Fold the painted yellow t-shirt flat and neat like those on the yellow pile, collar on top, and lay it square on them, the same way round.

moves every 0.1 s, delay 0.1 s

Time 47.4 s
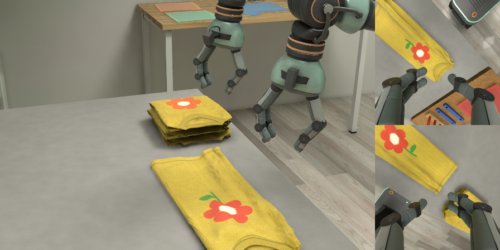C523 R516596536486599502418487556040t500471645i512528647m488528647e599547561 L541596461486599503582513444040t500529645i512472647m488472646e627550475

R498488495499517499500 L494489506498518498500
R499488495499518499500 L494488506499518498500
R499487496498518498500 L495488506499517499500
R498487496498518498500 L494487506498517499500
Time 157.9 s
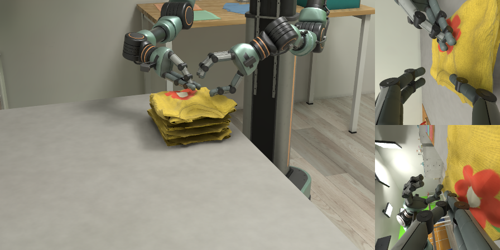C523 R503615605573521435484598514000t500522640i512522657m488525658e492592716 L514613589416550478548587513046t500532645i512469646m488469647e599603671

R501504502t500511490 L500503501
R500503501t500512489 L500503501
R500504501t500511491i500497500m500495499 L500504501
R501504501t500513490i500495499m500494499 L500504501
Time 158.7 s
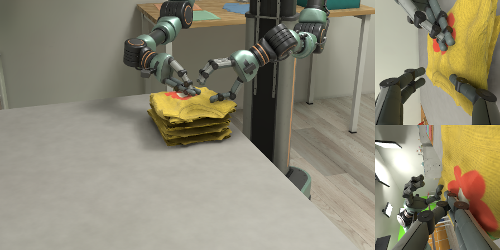C523 R503619605573521435484598514000t500522641i512522657m488523657e492592715 L514618589416550477548587513046t500532645i512469646m488469647e599603672

R500504501500500499500i500493499m500489498 L500504501
R500504502t500516488i500490499 L500503501500500499500
R501503502t500517487m500488498 L500503501t500501500
Rt500516488i500491499
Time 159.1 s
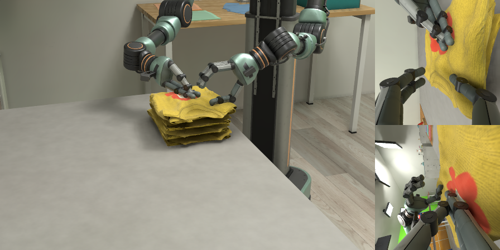C523 R503621605573520435485598514000t500524641i512523658m488522657e491590714 L514620589417550477548586513046t500532645i512469646m488469647e599604672

Rt500514489i500487498m500487498 L501500501
R500499501i500484497m500485498
Rt500515489i500480496m500487498
Ri500482497 L500499501
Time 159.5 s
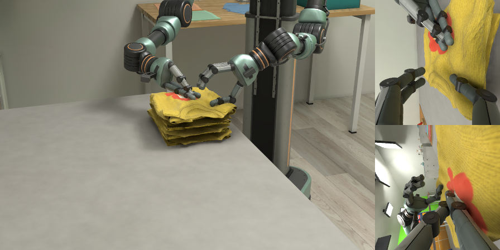C523 R503622605573520435485598514000t500524642i512523658m488522657e491590714 L514621589417551477549586513046t500532645i512469646m488469647e599604672

Ri500486498m500488498
Rt500516489i500487498 Lt500501501
Rt500515489
Rt500514490
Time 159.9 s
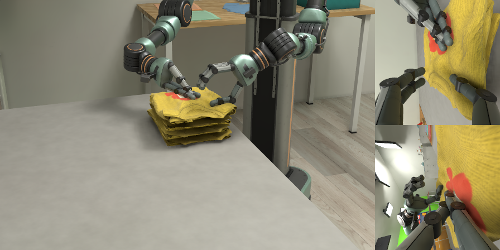C523 R503622605573520435485598514000t500523642i512522658m488521657e491590714 L514621589417551477549586513047t500532645i512469646m488469647e599604672

hold
R501498502
R501494502 L500494501
R501489503 L500489501t500500499
R501486503 L501486501500500501500
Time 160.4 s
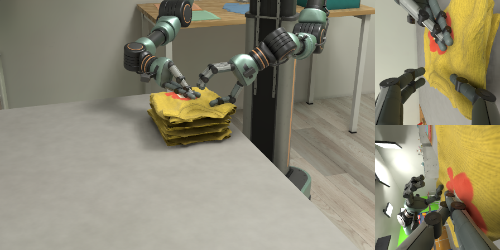C523 R503621605573520435485598514000t500523642i512522658m488521657e491591714 L514620589417551477549586514047t500533646i512469646m488469647e599604672

R501485502 L501485501
R501486501 L500485501
R501486502 L500486501
R501486502i500487497m500489499 L500486501
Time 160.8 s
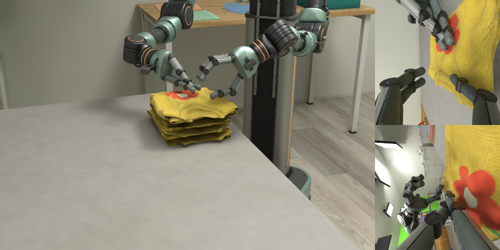C523 R503616605573520435485598514000t500523642i512522658m488521657e492592716 L514614589416550477548587514047t500533645i512469646m488469647e598603671

R501486502500500501500t500513491i500487497 L501487502
R500491501i500487496 L501491502
R500496501m500493499 L500496501
Rt500512491i500489495m500492499
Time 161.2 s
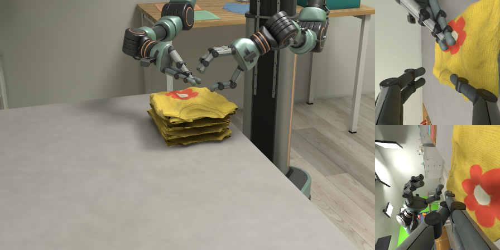C523 R503611605573521435484598514000t500523642i512522658m488524658e493593716 L514610589416550477548587514047t500533645i512469646m488469647e598602671

Ri500489496m500492499
R500498502500501500500t500511492i500491498m500490499 L501498501t500504500i500496500m500496500
R495493502502503502500t500512491 L505493502t500512500i500488500m500488500
R489487502504505504500i500492499 L510488502t500520500i500480500m500480500
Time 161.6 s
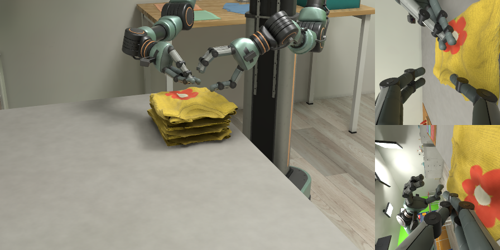C523 R503611605572521434484598514000t500525641i512519655m488525658e493594717 L514609589416550477548587514048t500534645i512468646m488468647e598602670

R486484502506505505500i500491500m500490499 L512486503t500524500i500475500m500475500
R486483502506505505500t500512490i500491500 L512486503t500526500i500475500m500477500
R485482501506506506500m500491499 L512485502t500522500i500477499m500477499
R486484501506506506500t500512489 L512485502i500485499
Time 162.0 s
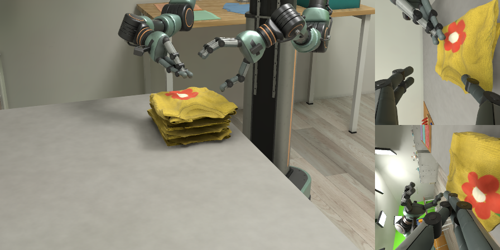C523 R497605605566531431479595523000t500525641i512521657m488525658e492594718 L519604589416550477548587514101t500560646i512441647m488442647e602602669

R486483501506506505500t500513488i500490499 L512485503499500500500m500491499
R486484502506506505500t500513488i500491499m500491499 L512486503t500503500
R486484502506506505500t500513487i500491499 L512485503
R486484501506506506500t500514487i500492499 L512486502t500501500
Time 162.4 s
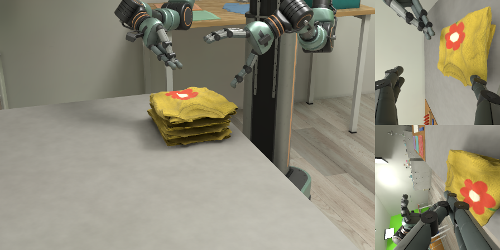C523 R490599605556543429474590534000t500524641i512521657m488524658e491593717 L524598590416550477548587513126t500574646i512426646m488426646e606602668

R487486502505506507500t500513488 L512488502
R489489502505506507500i500493499 L512491503
R491491502506507507500t500511490m500493499 L511493504
R492491502506507508500t500511491i500494498 L511493503
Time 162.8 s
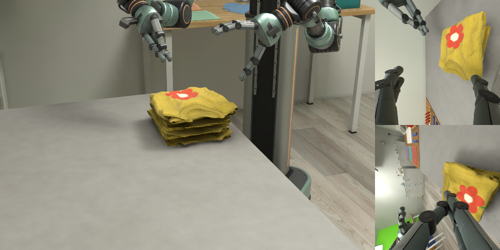C523 R484593606545554429469584545000t500523641i512521657m488523658e490591715 L529593590416550477548587513126t500575646i512426646m488426646e610602667

R491491503505506508500t500512490i500494499m500492499 L511493503
R491491503505506508500i500493499 L511494503
R491492502506507507500 L511494503
R491491502506507507500t500512489m500493499 L512494503
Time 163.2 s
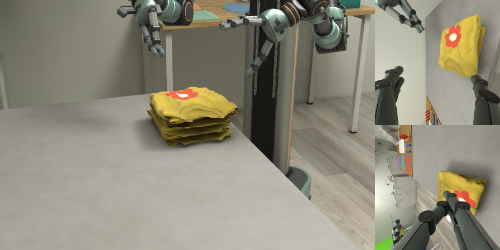C523 R480590606531565430465576555000t500523641i512520657m488523657e492588712 L534591591416550477548587513126t500575646i512426646m488426646e615602666

R491491502505507508500 L512493503
R490491503505507508500 L511493503
R490492503506507508500t500513488 L511493503
R491491502506506508500t500512489 L511493503
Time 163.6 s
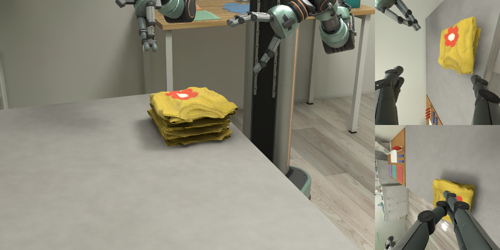C523 R475587607515573434464567565000t500522641i512520657m488522657e494585709 L539589592416550477548587513126t500575646i512426646m488426646e621601665

R491492502506506508500t500513487m500493500 L511493503
R490492502505507507500t500514487 L511494503
R490491502505507507500t500516484 L511493503
R491492502505507508500t500513488m500492499 L510493503
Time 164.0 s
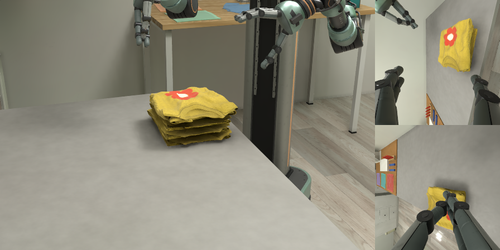C523 R471584608500580440463556574000t500522640i512519657m488523658e496580705 L544586592416550477548587513126t500575646i512426646m488426646e627600664

R495494502504504505500t500512489m500494499 L507495503
R498497502
Rt500513488m500492499
Rt500512489m500493499
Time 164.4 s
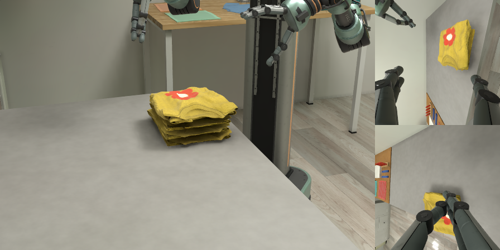C523 R468582608491583445464549579000t500522640i512519657m488522657e498577703 L548585593416550477548587513126t500575646i512426646m488426646e631599664

Rt500513488
Ri500495500m500494500
Rt500506493i500501500m500501500
Rt500489503i500515500m500514500
Rt500458513i500536497m500533497
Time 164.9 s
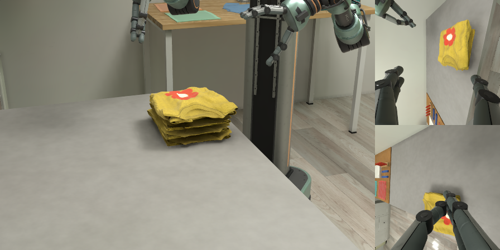C523 R468582608491583445464549579000t500521640i512520657m488522658e498577703 L547584593416550477548587513126t500575646i512426646m488426646e630599664

Rt500425511i500550493m500545493
Rt500416500i500544490m500540490
Ri500527491m500527491
Rt500470491i500513495
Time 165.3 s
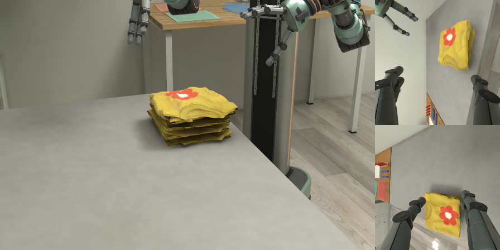C523 R468582608491583445464549579092t500453653i512563652m488562652e498577703 L547584593416550477548587513126t500575646i512426646m488426646e630599664

Rm500506498
hold
Rt500499500
Rt500500501i500499500m500499501
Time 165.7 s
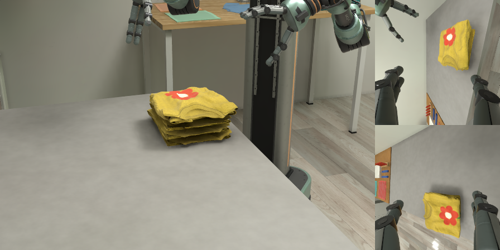C523 R468582608491583445464549579126t500424644i512576647m488576647e498577703 L547584593416550477548587513126t500575646i512426646m488426646e630599664

Rt500501501m500499500
hold
Rt500501500m500499499
Ri500500499
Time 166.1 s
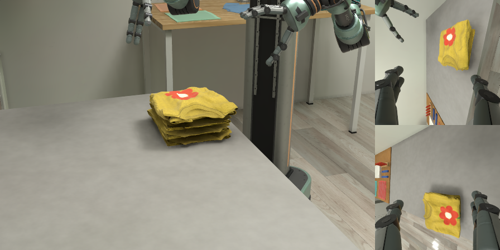C523 R468582608491583445464549579126t500424645i512575647m488575648e498577703 L547584593416550477548587513126t500575646i512426646m488426646e630599664

Rt500501500i500499499m500500499
hold
hold
hold
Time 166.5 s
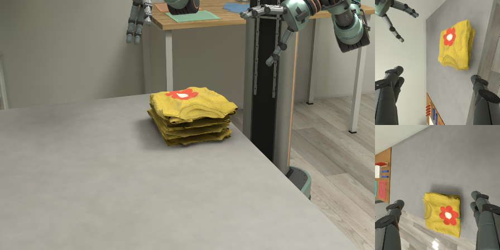C523 R468582608491583445464549579126t500425645i512573647m488574647e498577703 L547584593416550477548587513126t500575646i512426646m488426646e630599664

hold
hold
hold
hold
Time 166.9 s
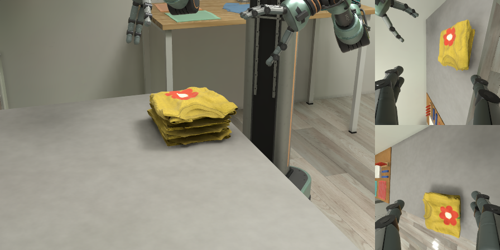C523 R468582608491583445464549579126t500425645i512574646m488574647e498577703 L547584593416550477548587513126t500575646i512426646m488426646e630599664

done
